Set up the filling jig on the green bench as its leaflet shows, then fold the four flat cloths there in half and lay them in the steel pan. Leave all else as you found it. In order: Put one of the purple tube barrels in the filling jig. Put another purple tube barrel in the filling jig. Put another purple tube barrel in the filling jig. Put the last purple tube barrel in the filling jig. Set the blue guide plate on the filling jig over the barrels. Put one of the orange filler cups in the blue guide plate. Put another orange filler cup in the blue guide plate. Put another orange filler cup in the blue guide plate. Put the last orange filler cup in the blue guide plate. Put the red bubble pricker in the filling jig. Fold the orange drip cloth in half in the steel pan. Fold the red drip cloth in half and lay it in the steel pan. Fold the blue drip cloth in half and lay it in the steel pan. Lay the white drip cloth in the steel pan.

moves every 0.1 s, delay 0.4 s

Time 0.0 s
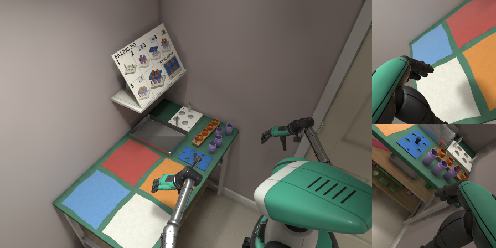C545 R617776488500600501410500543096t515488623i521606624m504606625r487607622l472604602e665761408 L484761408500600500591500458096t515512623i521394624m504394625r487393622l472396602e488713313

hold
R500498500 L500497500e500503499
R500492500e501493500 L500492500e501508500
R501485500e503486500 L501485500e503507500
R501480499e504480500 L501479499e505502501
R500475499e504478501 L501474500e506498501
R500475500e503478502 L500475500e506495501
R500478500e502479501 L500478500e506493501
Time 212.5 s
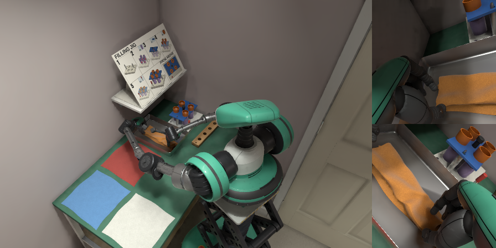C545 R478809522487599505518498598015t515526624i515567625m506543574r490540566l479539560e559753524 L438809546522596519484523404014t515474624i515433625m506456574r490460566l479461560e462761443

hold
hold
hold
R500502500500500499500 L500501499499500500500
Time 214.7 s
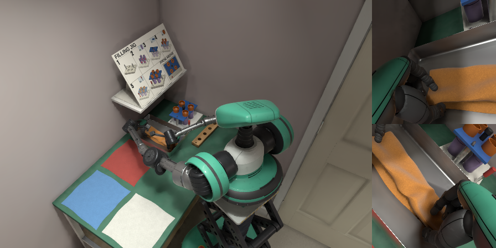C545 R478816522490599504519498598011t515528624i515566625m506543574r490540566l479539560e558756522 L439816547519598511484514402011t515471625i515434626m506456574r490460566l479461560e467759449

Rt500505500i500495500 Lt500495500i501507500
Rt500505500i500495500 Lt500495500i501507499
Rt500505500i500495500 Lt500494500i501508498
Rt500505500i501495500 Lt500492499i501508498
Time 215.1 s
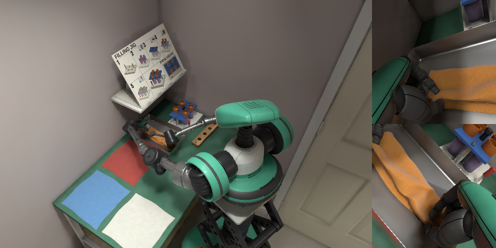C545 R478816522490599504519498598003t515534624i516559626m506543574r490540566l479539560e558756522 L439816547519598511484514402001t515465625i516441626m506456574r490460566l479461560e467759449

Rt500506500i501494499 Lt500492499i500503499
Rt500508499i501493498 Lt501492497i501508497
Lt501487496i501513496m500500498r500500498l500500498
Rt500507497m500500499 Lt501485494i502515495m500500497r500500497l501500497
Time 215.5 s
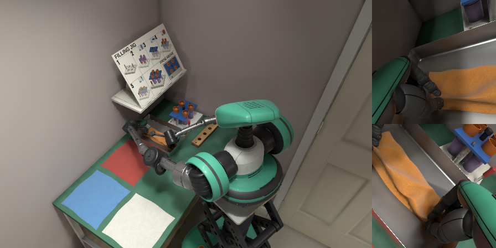C545 R478816522490599504519498598000t515539625i516554626m506543574r490540566l479539560e558756522 L439816547519598511484514402000t515462626i517445626m506456574r490460566l479461560e467759449

Rt501512496i502488496m500500497r500500497l500500498 Lm500500497
Rt501514495i502485495l501500497 Lt502484495m500500497r500500497l501499497
Rm500500497r500500497 Lm500500497r500500497
R500501500m500500497r500500497l501501497 Lm500500497l500500498
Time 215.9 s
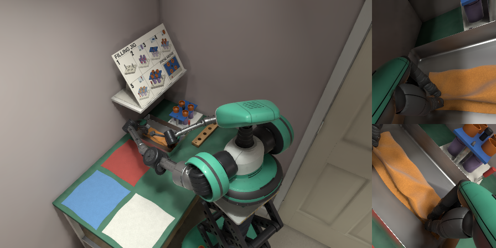C545 R478816522490599504519498598000t515540626i516554626m506543574r490540566l479539560e558756522 L439816547519598511484514402000t514462626i516447626m506456574r490460566l478461559e467759449

Rm500500497r500500497 Lm500500497r500500497l500500498
Rm500500497r500500497l501500498 Lm500500497l500500498
Rm500500497r500500497l500500498 Lm500500497r500499497l500499498
Rm500500497l500500498 Lm500500497l500499498
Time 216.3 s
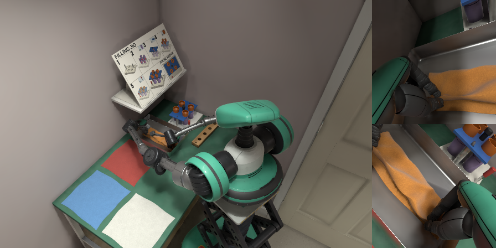C545 R478816522490599504519498598000t515539626i516552626m506543571r490540563l479539557e558756522 L439816547519598511484514402000t514462626i516447626m506456569r490460562l479460555e467759449

Rm500500497r500501497l500500498 Lr500499498
Rm500500497l500501498 Lm500499498l500499498
Rm500501498 Lr499499499
Rm500501498r500501499
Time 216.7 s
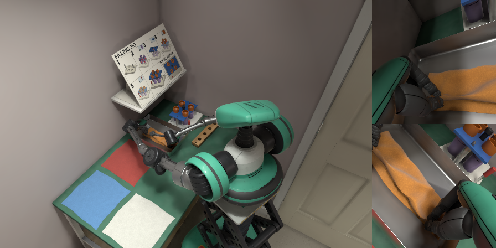C545 R478816522490599504519498598000t515539626i516552626m506544568r490540560l479540554e558756522 L439816547519598511484514402000t514462626i516447626m506456566r490460559l479460553e467759449

Rl500501499 Lr499499499
Rm500501499r499501499 Lr500499499
Rr499501499
Rr499502499
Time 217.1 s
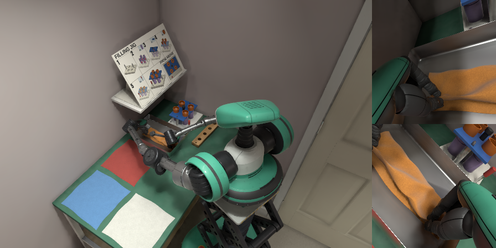C545 R478816522490599504519498598000t515539626i516552626m506544563r490541557l478541552e558756522 L439816547519598511484514402000t514462626i516447626m506455563r490458556l478458551e467759449

Lr500499500
Rr500501500
hold
R500498500 L500499500501500499500
R501496500501499501500 L500497500502500499500
R501494499502498502500 L500495499503500499500
R500492499502498503500 L500492499504500498500
R500490500503498504500 L499490499505499497500
R500489499503497505500 L499488499506499497500
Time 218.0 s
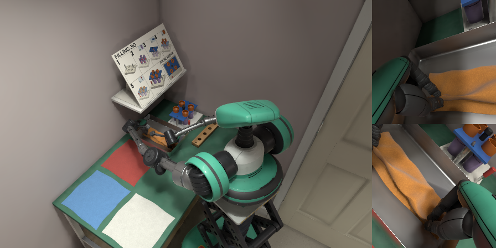C545 R478816522490599504519498598000t515539626i516552626m506545563r490543556l478542551e558756522 L439816547520597512484515402000t514462626i516447626m506455563r490457556l478458550e467759449

R500489499503497504500 L498489497506499498500
R499490499503498503500 L498489497506499498500
R499490498502498503500 L498491497506499498500e493504486
R498491498501497503500e502493504 L498491497507498498500
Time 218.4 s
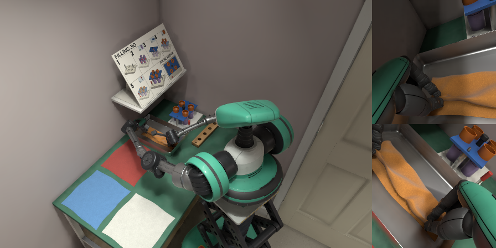C545 R478812522484598508516495599000t515539626i516552626m506545563r490543556l478542551e559755524 L439812547522596518485521403000t514462626i516447626m506455563r490457556l478458550e465761446

R498491498501497502500 L497491496507498499500
R498491498502497502500 L497491496507498499500
R498491497502497502500 L497491496506498499500
R498491497 L498492496506498499500
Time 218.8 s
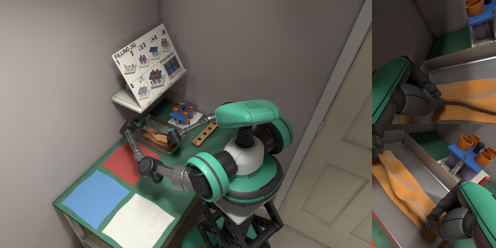C545 R477808522479597510512492599000t515539626i516552626m506545563r490543556l478542551e561754526 L438808546524593527488531406000t514462626i516447626m506455563r490457556l478458550e462763439

R498492498501498501500 L498492496506498499500
R498493498501498502500 L498493497505499499500
R499495499 L498496497504499499500
R500497499500499501500 L499497499
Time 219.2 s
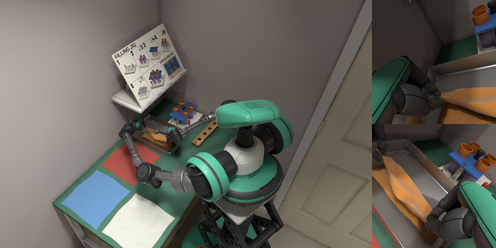C545 R476804521475596511508490599000t514539626i516552626m506545563r490543556l478542551e562751527 L437804545524590537491540409000t514462626i516447626m506455563r490457556l478458550e460766433

R500498499
hold
hold
L500500499501500500500
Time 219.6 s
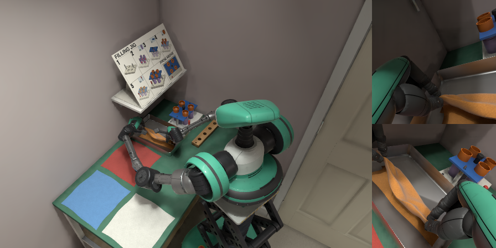C545 R475801520473596512506490599000t514539626i516552626m506545563r490543556l478542551e562750527 L436802544524587544493546412000t514462626i516446626m506455563r490457556l478458550e459769429

hold
L500499500
hold
hold
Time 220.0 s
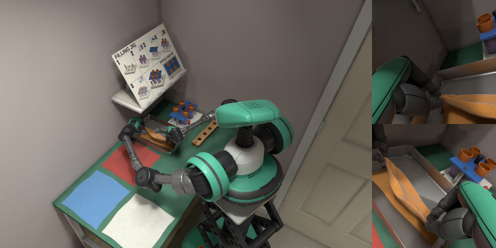C545 R475801520473596511505490599000t514539626i516552626m506545563r490543556l478542551e562750528 L436801544524587544493546412000t514462626i516446626m506455563r490457556l478458550e459769429

hold
R499499499 L499499498
R498498497501499499500 L498498496500499501500
R497496495501498499500 L496496494501498501500
R496494493501498499500 L495495492501498501500
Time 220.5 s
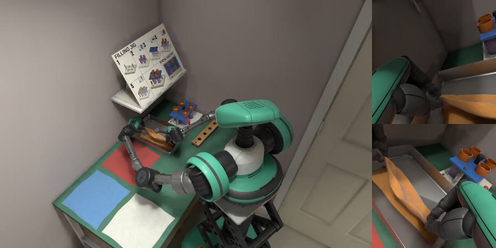C545 R475801520473596511506490599000t514539626i516552626m506545563r490543556l478542551e562750528 L436801544524586544493547412000t514462626i516446626m506455563r490457556l478458550e459769429

R494492491502498499500 L493492490501497502500
R492492489502498499500 L491491488501496502500
R491491486502497498500 L490491486502496503500
R491490486503498497500 L489490485502496504500
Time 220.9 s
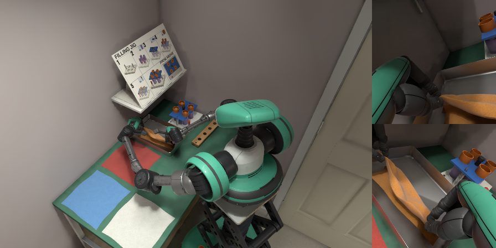C545 R474800518474596512504489599000t514539626i516552626m506545563r490543556l478542551e561750527 L435800542522586545494548412000t514462626i516446626m506455563r490457556l478458550e459769426

R490489485503499497500e485491488 L489490484500496505500
R490489484503499497500e484491486 L489490484499497505500
R490490484503500497500e485493485 L490490483499497505500
R490490484502500497500 L491490483499497506500
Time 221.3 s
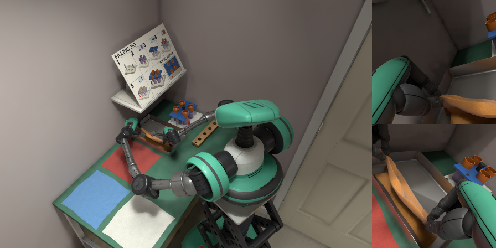C545 R471796513476596514500485599000t514539626i516552626m506545563r490543556l478542551e557748524 L431796537516586548497549413000t514462626i516446626m506455563r490457556l478458550e456770419

R492490485501499497500 L492491483498497505500
R495489485501498498500 L493489483498497503500
R497489486501498499500 L495488482499497501500
R499489487500497500500 L497488481499497501500e495488479
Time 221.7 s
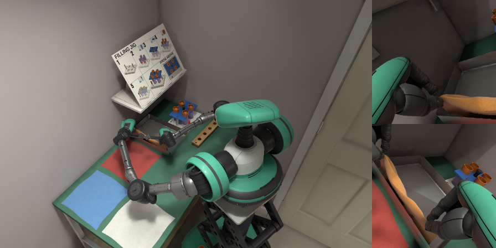C545 R467792507480596518499481598000t514539626i516552626m506545563r490543556l478542551e550745518 L426792529506588548498548412000t514462626i516446626m506455563r490457556l478458550e453767410

R502489488499496500500 L500489482498496500500
R506489490499495499500 L502489482498495500500
R510490493499494499500 L505490482498494499500
R512490495499493499500 L508491482497494499500
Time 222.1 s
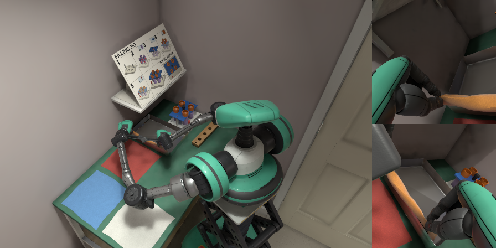C545 R464787500482597519495480598000t514539626i516552626m506545563r490543556l478542551e546743512 L423787522500589546500546411000t514462626i516447626m506455563r490457556l478458550e451764402

R513490496499493499500 L510491483497493499500
R514490496499493499500e510487514 L510490483497493500500
R514491497499493499500e511483514 L509491484497493500500
R512492497499493499500e510486511 L508492486497494499500
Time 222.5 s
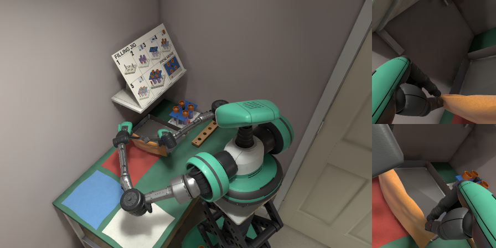C545 R468783496482597516487481597000t514539626i516552626m506545563r490543556l478542551e547741514 L424783513497590543508544410000t514462626i516447626m506455563r490457556l478458550e450758392

R510493497499494499500e508488508 L507493488498495499500
R508495498500496499500e506489506 L505495490498496499500
R505496499500497499500e504490504 L503496493
R503497499e503491503 L503497496499499500500
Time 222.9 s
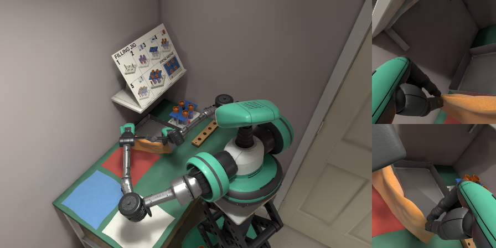C545 R473779495481597513476483596000t514539626i516552626m506545563r490543556l478542551e551737520 L428779506493592539518540410000t514462626i516447626m506455563r490457556l478458550e450753384

R502499500499499500500e502495502
hold
L500499500
hold
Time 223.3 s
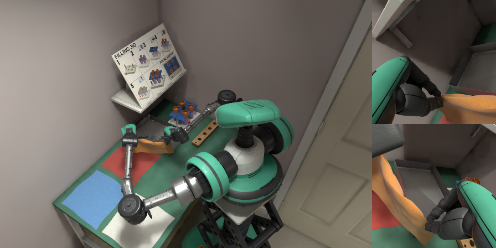C545 R476777494482598512470483594000t514539626i516552626m506545563r490543556l478542551e554732523 L430777502492593537522538410000t514462626i516447626m506455563r490457556l478458550e451749380

hold
hold
L500499500500499500500
hold
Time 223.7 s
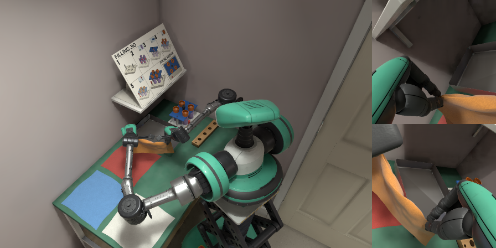C545 R477777494481598511470484594000t514539626i516552626m506545563r490543556l478542551e554730524 L430777502491593536523537410000t514462626i516447626m506455563r490457556l478458550e451749380

hold
hold
hold
hold
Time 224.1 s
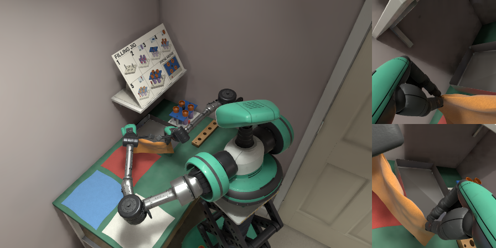C545 R477777494482598511470484594000t514539626i516552626m506545563r490543556l478542551e554731524 L430777502491593536524537410000t514462626i516447626m506455563r490457556l478458550e451749379

hold
hold
hold
hold
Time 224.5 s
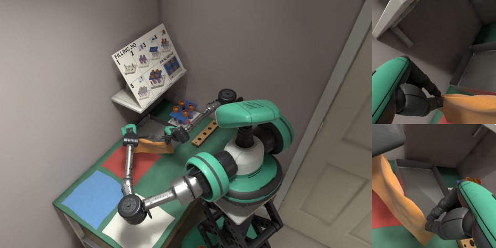C545 R477777494482598511470484594000t514539626i516552626m506545563r490543556l478542551e554731524 L430777502491593536524537410000t514462626i516447626m506455563r490457556l478458550e451749379

hold
hold
hold
hold
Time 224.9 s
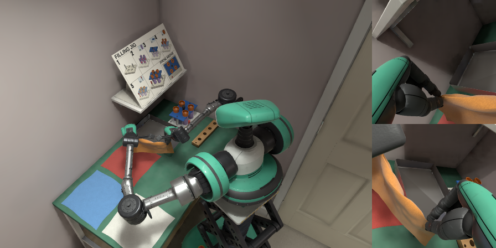C545 R477777494482598511470484594000t514539626i516552626m506545563r490543556l478542551e554731524 L430777502491593536524537410000t514462626i516447626m506455563r490457556l478458550e451749380

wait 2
R499499499 L499500500
R498500498500501500500 L498500499500501500500
R496500497 L496500499501502500500
R494500496501502500500 L494500499
R492500495501502500500 L493501499501501500500
R491501495500502500500 L492501499501502501500
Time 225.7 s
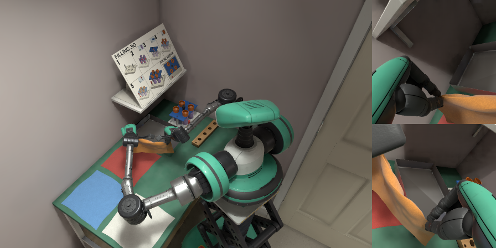C545 R476777494481598511470484594000t514539626i516552626m506545563r490543556l478542551e554731524 L430777502491593536524537410000t514462626i516447626m506455563r490457556l478458550e451749380

R490502495500503501500 L491501501501503501500
R490503496501504501500 L491502503501504500500
R489505499501505501500 L492505508502505500500
R489506502501505501500 L493507512502505500500
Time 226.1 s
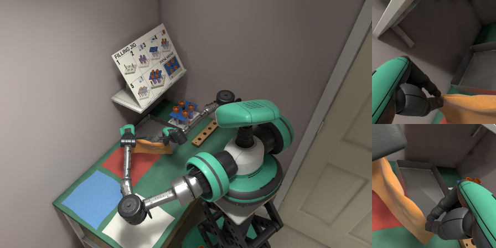C545 R474777492482598512472483595000t514539626i516552626m506545563r490543556l478542551e551731521 L428777502492592537522538410000t514462626i516447626m506455563r490457556l478458550e451749379

R489507505501506501500 L493508515502506501500
R489508506500507501500 L493508518503506501500
R491509507500506501500 L495509519503506501500
R493509509501506501500 L497509519502506500500
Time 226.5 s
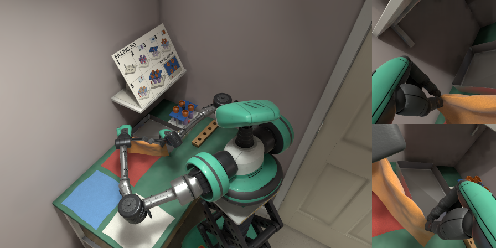C545 R469779491482597514478482596000t514539626i516552626m506545563r490543556l478542551e547732516 L424779503494592540516540410000t514462626i516447626m506455563r490457556l478458550e450751381

R496509511501505501500 L500508519502505500500
R499509513501504501500 L502508520502503501500
R501509514501503501500 L503509520502503501500
R502509515500503500500e503511504 L504509520501503500500
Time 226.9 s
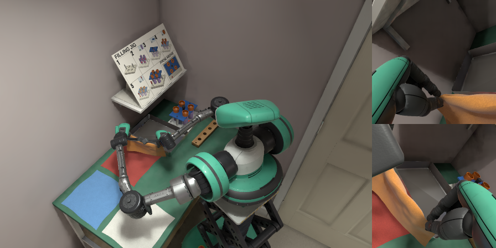C545 R465782493482597516487482598000t514539626i516552626m506545563r490543556l478542551e544735512 L421783511497590543507543410000t514462626i516447626m506455563r490457556l478458550e450757390

R502509515500503500500e505512505 L505508520501502500500
R504509515501503500500 L506509519501502500500
R506508517501502501500 L508509518
R508508517 L509508518501501501500
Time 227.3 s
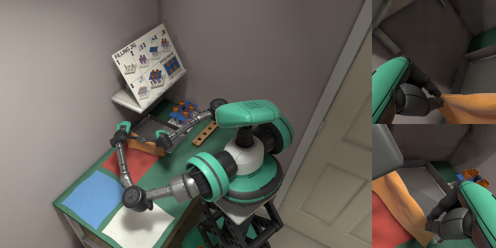C545 R463786499482597518494480598000t514539626i516552626m506545563r490543556l478542551e544737511 L421787520499589546501546411000t514462626i516447626m506455563r490457556l478458550e451762399

R509508517 L510507519
R510508518 L511507519e502501515
R511508518e514512513 L510508518
R511507518e514513512 L511507518
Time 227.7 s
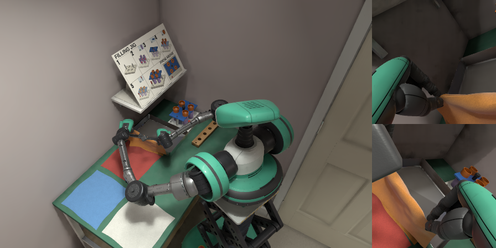C545 R465790506483596520498480598000t514539626i516552626m506545563r490543556l478542551e547741514 L424791528501589546498546411000t514462626i516447626m506455563r490457556l478458550e452765408

R511508518e513507512 L511508518
R511509518e513503512 L511508517
R511509518 L511509517
R511509517 L511508517
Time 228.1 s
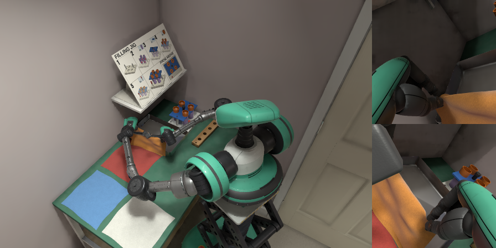C545 R469794514482596520498480598000t514539626i516552626m506545563r490543556l478542551e552744520 L428794537501588547497547412000t514462626i516447626m506455563r490457556l478458550e453766415

R511510517 L512510517
R511510517 L512510516
R512510516 L511510516
R511510516 L511509516
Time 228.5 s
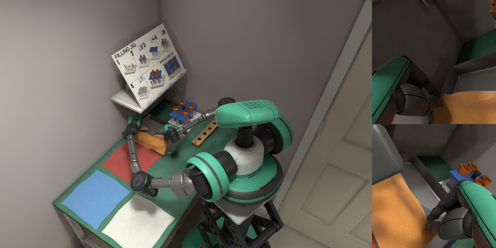C545 R473798522482596520498480598000t514539626i516552626m506545563r490543556l478542551e558746526 L432798545501588547498547412000t514462626i516447626m506455563r490457556l478458550e456768422

R511510516 L511510516
R511511516e512500507 L511511516
R510511516500501500500 L510510515
R509509514 L510509514
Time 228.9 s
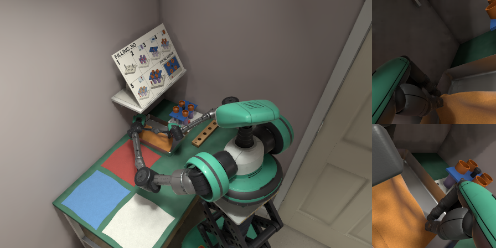C545 R478803529482596520498480598000t514539626i516552626m506545563r490543556l478542551e564748530 L437803552501588547498547412000t514462626i516447626m506455563r490457556l478458550e459769429

R509509512 L509510512
R508508511 L508509511
R506507510 L506507510
R506506508 L506505508
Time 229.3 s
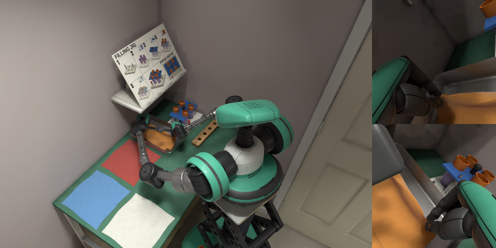C545 R483807537482596520498480598000t514539626i516552626m506545563r490543556l478542551e569749533 L442807559501588547498547412000t514462626i516447626m506455563r490457556l478458550e463770436

R505505507 L505504507
R504504505 L504503506
R503503504 L503502504
R502502503 L501502503
